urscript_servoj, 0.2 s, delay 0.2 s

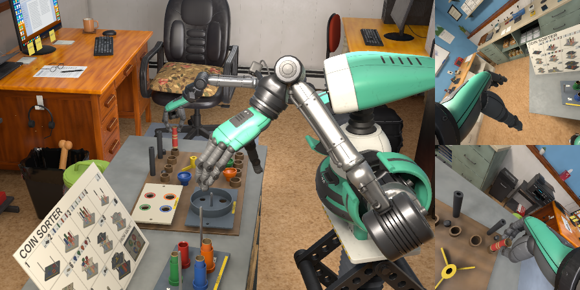R joints 87 86 -82 71 89 -52 2, 501 -641 125, 0 0 -100, 96 -29 0, 14, tips 15 32 124, 24 60 125, 6 61 125, -9 40 61, -21 40 55. L joints 140 64 -81 97 -92 110 -136, 425 330 481, 0 -1 -100, -96 -26 0, 96, tips 15 12 123, 21 -106 124, 4 -106 125, -13 -107 122, -28 -104 102. Torso joints 268. Base. Camera 548 1185 977, -10 -89 -45, -99 11 1
servoj([1.5196, 1.4989, -1.4302, 1.2306, 1.5486, -0.9150, 0.0290]) # right
rq_move(218) # right
set_thumb([0.015, 0.032, 0.124]) # right
set_index([0.024, 0.060, 0.125]) # right
set_middle([0.006, 0.061, 0.125]) # right
set_ring([-0.009, 0.040, 0.061]) # right
set_little([-0.021, 0.040, 0.055]) # right
servoj([2.4361, 1.1138, -1.4154, 1.6873, -1.6118, 1.9219, -2.3739]) # left
rq_move(0) # left
set_thumb([0.015, 0.012, 0.123]) # left
set_index([0.021, -0.106, 0.124]) # left
set_middle([0.004, -0.106, 0.125]) # left
set_ring([-0.013, -0.107, 0.122]) # left
set_little([-0.028, -0.104, 0.102]) # left
set_torso([0.268])
set_base([0.000, 0.000, 0.0000])

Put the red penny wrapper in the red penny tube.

servoj([1.5310, 1.5649, -1.3719, 1.5893, 1.3636, -1.0192, 0.3543]) # right
rq_move(255) # right
set_thumb([0.016, 0.042, 0.121]) # right
set_index([0.023, 0.055, 0.124]) # right
set_middle([0.006, 0.056, 0.123]) # right
set_ring([-0.009, 0.040, 0.058]) # right
set_little([-0.021, 0.040, 0.053]) # right
set_base([0.000, 0.000, 0.0001])
